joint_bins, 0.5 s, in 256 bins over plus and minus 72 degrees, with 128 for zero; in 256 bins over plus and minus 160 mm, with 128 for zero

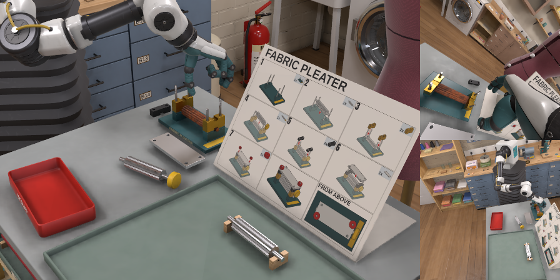R joints 16 48 96 59 -73 -24, 500 -443 163, 6 -7 -100, 89 45 2, 70, tips 15 5 124, 24 89 125, 6 89 125, -10 40 66, -21 40 59. Torso joints 457. Base. Camera 429 -1702 786, 5 85 -52, 100 -6 0

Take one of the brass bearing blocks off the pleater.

128 112 114 115 136 118 184 128 128 128 128 128 128 128 128 128 128 128 128 128 128 128 128 128 128 128
